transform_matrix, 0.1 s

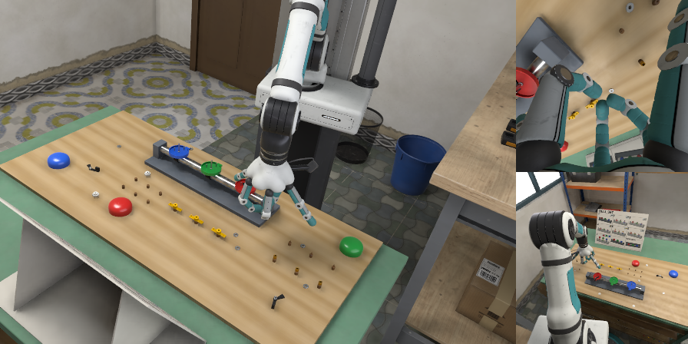R 586 78 106, -1 0 -100, 95 -30 -1, 12, tips 0 -14 132, 109 -35 133, 9 11 133, -8 12 133, -113 -36 129. Base. Camera 1396 268 812, -78 -21 -58, -34 93 12
matrix: 0.299 0.954 -0.006 0.586 0.954 -0.299 -0.001 0.078 -0.002 -0.006 -1.000 0.106; gripper: 0.012; thumb: 0.000 -0.014 0.132; index: 0.109 -0.035 0.133; middle: 0.009 0.011 0.133; ring: -0.008 0.012 0.133; little: -0.113 -0.036 0.129
base: 0.000 0.000 0.000

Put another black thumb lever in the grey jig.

matrix: -0.142 0.990 -0.001 0.628 0.990 0.142 0.003 0.099 0.003 0.000 -1.000 0.105; index: 0.112 -0.036 0.130; ring: -0.008 0.011 0.133; little: -0.112 -0.036 0.130
